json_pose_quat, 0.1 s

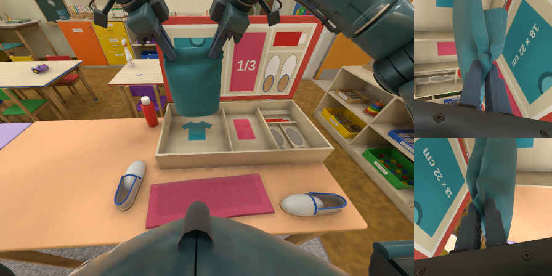R 566 -45 322, 36 36 -86, -92 0 -39, 7. L 560 69 323, 35 -36 -86, 93 0 38, 7. Base. Head -3 45. Camera 110 -4 446, 71 -4 -71, -5 -100 0
{"right": {"position": [0.566, -0.045, 0.322], "rotation": [0.266, -0.708, 0.654, -0.010], "gripper": 0.007}, "left": {"position": [0.560, 0.069, 0.323], "rotation": [0.263, 0.706, 0.658, 0.006], "gripper": 0.007}, "base": [0.000, 0.000, 0.000], "head": [-0.051, 0.787]}

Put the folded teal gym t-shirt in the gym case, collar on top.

{"right": {"position": [0.594, -0.046, 0.307], "rotation": [0.282, -0.708, 0.647, -0.029]}, "left": {"position": [0.587, 0.067, 0.307], "rotation": [0.278, 0.706, 0.651, 0.026]}, "head": [-0.049, 0.787]}
